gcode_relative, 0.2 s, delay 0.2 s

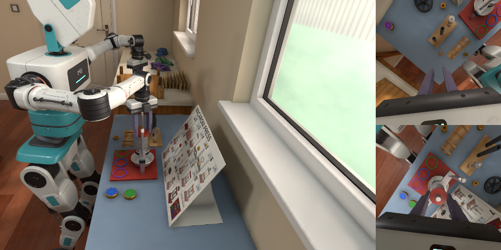R 430 -68 196, 0 0 -100, 77 64 0, 55. L 340 310 268, 0 0 -100, -48 -88 0, 28. Base. Camera 596 -1013 786, 4 87 -49, 100 1 9

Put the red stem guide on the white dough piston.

T1 G91 G1 X0.0 Y0.0 Z-0.5 A0.0 B0.0 C0.0 S67.7
